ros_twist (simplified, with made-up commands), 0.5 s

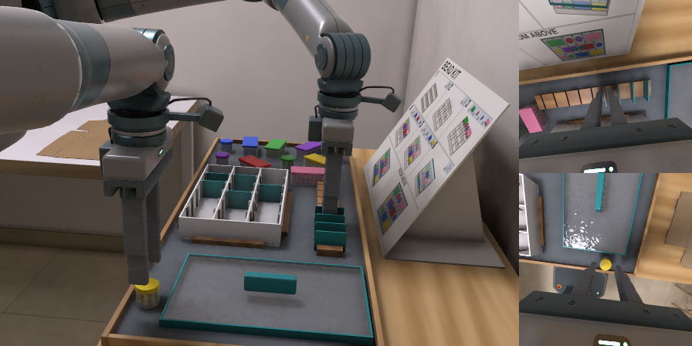R 431 -185 857, 0 0 -100, 5 -100 0, 45. L 658 101 831, 0 0 -100, 5 -100 0, 16. Camera 658 -803 1228, -13 93 -35, 99 15 4

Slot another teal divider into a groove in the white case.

right_twist: {linear: {x: 0.000, y: 0.000, z: 0.000}, angular: {x: 0.00, y: 0.00, z: 0.00}}
right_gripper: {position: 0.045}
left_twist: {linear: {x: 0.000, y: 0.000, z: 0.004}, angular: {x: 0.00, y: 0.00, z: 0.00}}
left_gripper: {position: 0.000}
